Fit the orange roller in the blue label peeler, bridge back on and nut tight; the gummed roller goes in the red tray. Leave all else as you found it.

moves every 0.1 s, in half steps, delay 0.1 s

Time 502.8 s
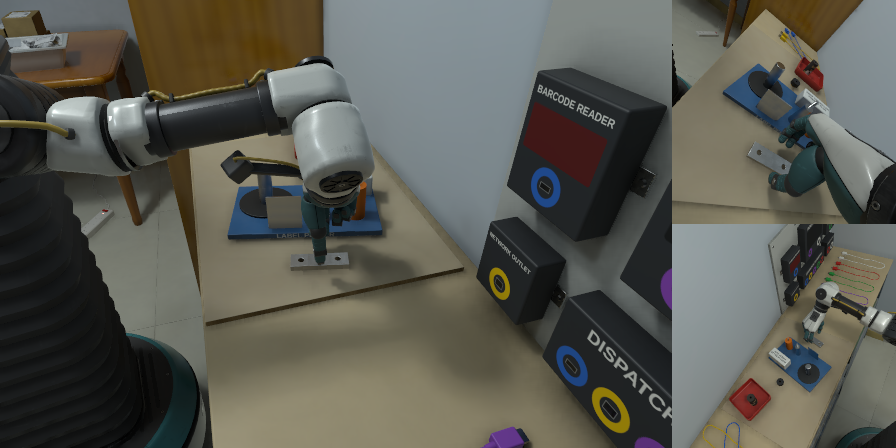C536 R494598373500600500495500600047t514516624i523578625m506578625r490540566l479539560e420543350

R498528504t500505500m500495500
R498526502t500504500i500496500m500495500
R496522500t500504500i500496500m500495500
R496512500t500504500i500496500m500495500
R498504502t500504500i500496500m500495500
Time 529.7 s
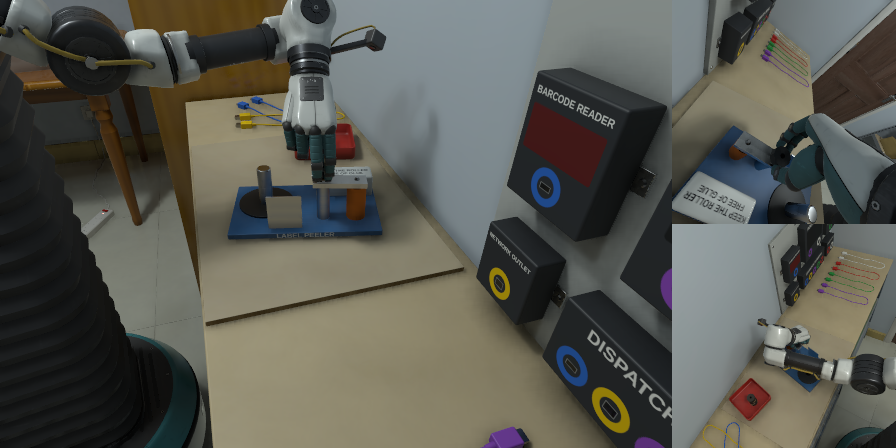C536 R495582401500600500502500400023t515527624i523566625m506565625r490542556l478541551e418537402

R498496502500500500500
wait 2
Rt501510498i500495499m500495498
R498496502498494500500t500499500i500499500m500499500
R498496502500462500500t500498500i500502500m500502500
R498496502500428500500t500496500i500504500m500504500
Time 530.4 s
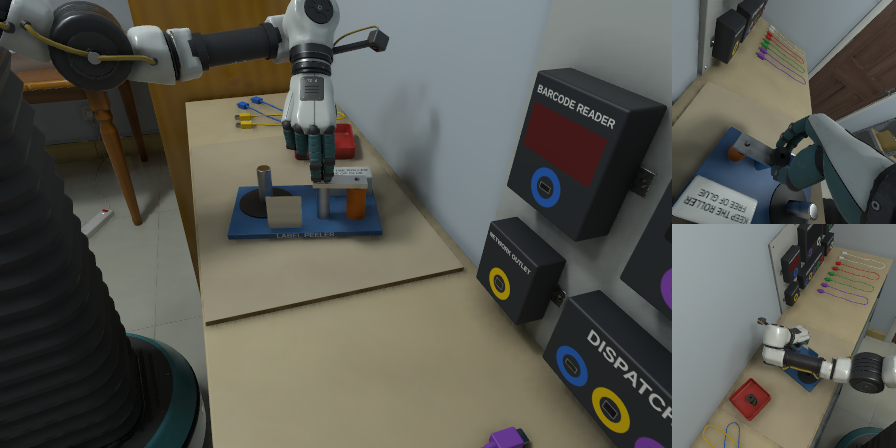C536 R495582401500600500504500400026t515525625i524567625m506565626r490542556l478541551e416540401

R496498502500402500500t500496500i500505500m500504500
R496496502498392500500i500503500
R496496500498388500500i499500500m500501500
R498496498500386500500i500499500m500502500r500500503l500500502
R498496500500384500500r500499504l500499503
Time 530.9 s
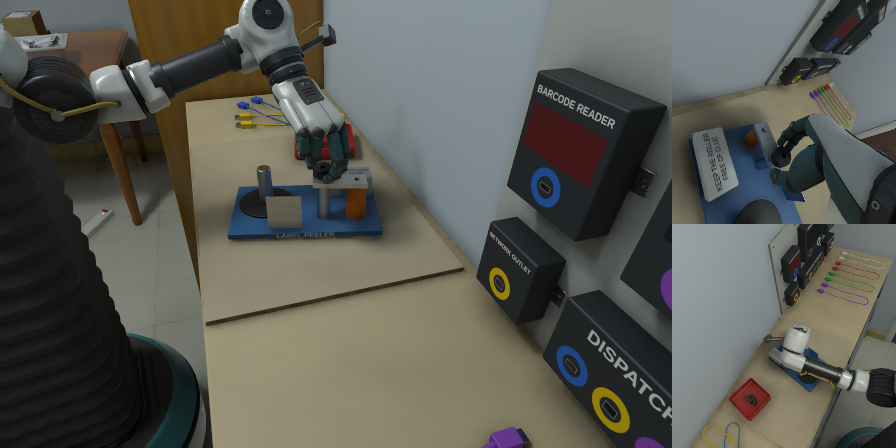C536 R495582401500600500580500440034t515521624i523571625m506570626r490542556l478541551e400557391

R498496500500384500500t500501500i501501500m501501499r500498507l501497504
R498496502500384500500l501499505
R498496502500384500500i500501500r500500504
R498496502502386500500r500500502l500501503
R498496500502386500500r500500502l500500502
